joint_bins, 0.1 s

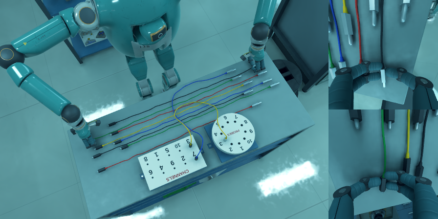R joints 64 96 -73 112 78 -54 37, 427 -440 3, 20 -4 -98, 98 2 20, 7, tips 0 -13 128, 12 10 130, -12 12 130. L joints 48 99 -59 119 75 -56 43, 388 434 3, 18 6 -98, -98 0 -18, 6, tips 0 13 128, 12 -10 130, -12 -12 130. Torso joints 457. Base. Camera 863 -158 1121, -37 8 -93, 37 93 -7

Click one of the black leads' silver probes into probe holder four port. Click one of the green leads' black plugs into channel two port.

129 133 132 127 144 131 118 0 128 128 128 128 128 128 128 128 128 128 135 131 128 143 136 121 6 128 128 128 128 128 128 128 128 128 128 128 128 128
